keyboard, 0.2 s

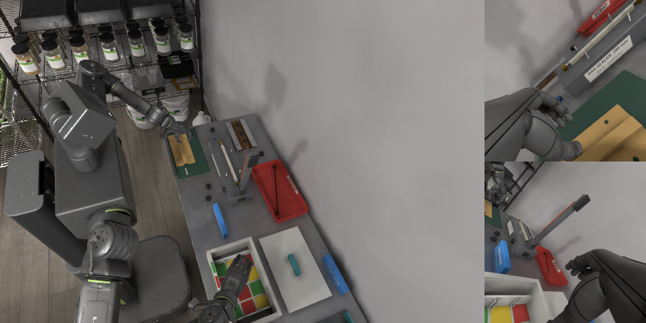R 41 936 267, 17 89 42, 34 -45 83, 81, tips 13 -11 103, 18 89 104, 3 89 105, -11 90 102, -24 88 86. L -194 1046 880, 0 100 0, -93 0 -36, 27, tips 13 -20 105, 20 -59 105, 5 -59 105, -8 -34 55, -18 -33 50. Base. Camera 1978, 5 80 59, 100 -7 0

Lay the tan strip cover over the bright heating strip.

L> a10 f16 w4 x5 thumb 0 -2 0 index 0 1 -1 middle 0 1 0 ring 0 0 -1
